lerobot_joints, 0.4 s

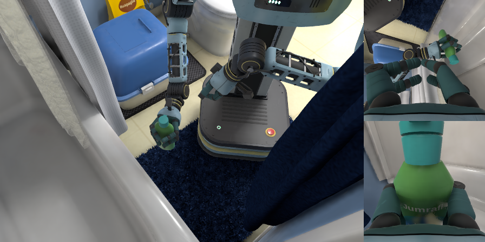R joints -33 21 -8 86 42 42 71, 392 -340 148, 99 -15 0, -15 -99 0, 2, tips 19 -11 127, 19 7 125, -19 8 126, -19 -11 126. L joints 51 -2 -81 99 55 -78 -111, 273 -200 282, -7 -43 -90, 91 -39 12, 0, tips 2 0 133, 19 -13 105, -19 -12 106, -19 12 106. Torso joints 523. Camera 792 -220 1007, -49 -6 -87, -11 99 0
{"right_j1.pos": -32.6, "right_j2.pos": 20.7, "right_j3.pos": -8.2, "right_j4.pos": 86.2, "right_j5.pos": 41.5, "right_j6.pos": 42.0, "right_j7.pos": 70.5, "right_grip.pos": 1, "right_thumb_x.pos": 18.6, "right_thumb_y.pos": -10.8, "right_thumb_z.pos": 126.5, "right_index_x.pos": 18.6, "right_index_y.pos": 7.1, "right_index_z.pos": 125.3, "right_middle_x.pos": -18.6, "right_middle_y.pos": 8.5, "right_middle_z.pos": 125.7, "right_ring_x.pos": -18.6, "right_ring_y.pos": -10.7, "right_ring_z.pos": 126.1, "left_j1.pos": 51.3, "left_j2.pos": -2.4, "left_j3.pos": -81.3, "left_j4.pos": 99.2, "left_j5.pos": 54.8, "left_j6.pos": -78.1, "left_j7.pos": -111.0, "left_grip.pos": 0, "left_thumb_x.pos": 1.6, "left_thumb_y.pos": 0.4, "left_thumb_z.pos": 133.0, "left_index_x.pos": 18.6, "left_index_y.pos": -13.1, "left_index_z.pos": 105.4, "left_middle_x.pos": -18.6, "left_middle_y.pos": -12.3, "left_middle_z.pos": 105.8, "left_ring_x.pos": -18.6, "left_ring_y.pos": 12.3, "left_ring_z.pos": 105.8, "t1.pos": 522.7}

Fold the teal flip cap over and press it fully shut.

{"right_j1.pos": -20.7, "right_j2.pos": 14.1, "right_j3.pos": 4.7, "right_j4.pos": 77.4, "right_j5.pos": 49.6, "right_j6.pos": 35.6, "right_j7.pos": 62.7, "right_grip.pos": 0, "right_thumb_x.pos": 18.6, "right_thumb_y.pos": 0.0, "right_thumb_z.pos": 122.9, "right_index_x.pos": 18.6, "right_index_y.pos": -11.0, "right_index_z.pos": 116.7, "right_middle_x.pos": -18.6, "right_middle_y.pos": -10.2, "right_middle_z.pos": 116.9, "right_ring_x.pos": -18.6, "right_ring_y.pos": 9.8, "right_ring_z.pos": 116.6, "left_j1.pos": 51.1, "left_j2.pos": -0.3, "left_j3.pos": -81.4, "left_j4.pos": 102.5, "left_j5.pos": 55.0, "left_j6.pos": -79.0, "left_j7.pos": -110.1, "left_grip.pos": 0, "left_thumb_x.pos": 1.7, "left_thumb_y.pos": 0.2, "left_thumb_z.pos": 132.9, "left_index_x.pos": 18.6, "left_index_y.pos": -13.0, "left_index_z.pos": 105.8, "left_middle_x.pos": -18.6, "left_middle_y.pos": -12.8, "left_middle_z.pos": 106.1, "left_ring_x.pos": -18.6, "left_ring_y.pos": 12.8, "left_ring_z.pos": 106.1, "t1.pos": 522.8}
